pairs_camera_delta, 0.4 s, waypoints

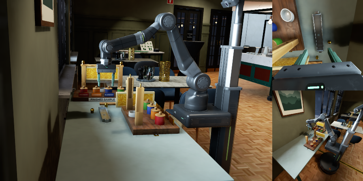R -179 -38 1611, -3 97 22, -98 1 -21, 70. Base. Camera 503, 4 -98 -22

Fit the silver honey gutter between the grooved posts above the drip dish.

position x=-13 y=+122 z=+19 rotation rx=-0.5 ry=-0.6 rz=+0.2 | base forward=+0 left=+0 turn_left=+0.0
